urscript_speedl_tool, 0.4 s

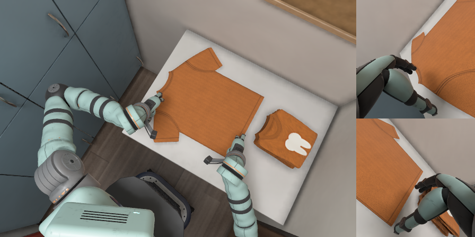R 197 1045 138, 0 100 0, 50 0 87, 81, tips 13 -7 104, 18 85 105, 3 87 105. L -83 1025 278, 0 100 1, -50 1 -87, 81, tips 13 7 104, 18 -85 105, 3 -86 105. Base. Camera 1146, 0 97 23, 100 0 0

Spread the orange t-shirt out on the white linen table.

speedl(in_tool([-0.001, 0.000, 0.030, 0.00, 0.00, 0.00]), a=5) # right
rq_move(116) # right
set_thumb([0.000, 0.036, 0.001]) # right
set_index([0.000, -0.036, 0.001]) # right
set_middle([0.000, -0.036, 0.000]) # right
speedl(in_tool([0.028, 0.032, 0.029, 0.00, 0.00, 0.00]), a=5) # left
rq_move(114) # left
set_thumb([0.000, -0.034, 0.001]) # left
set_index([0.000, 0.036, 0.001]) # left
set_middle([0.000, 0.036, 0.000]) # left
set_base([0.000, 0.000, 0.000])
